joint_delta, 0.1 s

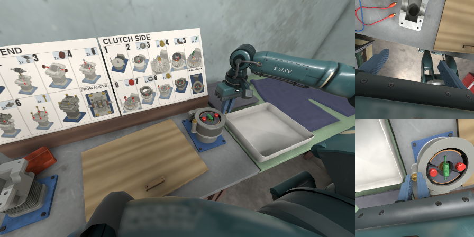R joints 86 72 -86 106 -91 91 34, 426 -369 944, 0 0 -100, 2 100 0, 12. L joints 130 79 -94 124 -63 114 -129, 299 331 1127, 0 0 -100, 0 -100 0, 110. Torso joints 381. Base. Camera 105 -30 1312, 66 -27 -70, -37 -93 0

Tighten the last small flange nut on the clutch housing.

R507501490499503496793488 L500499500500500500501500 B500500500
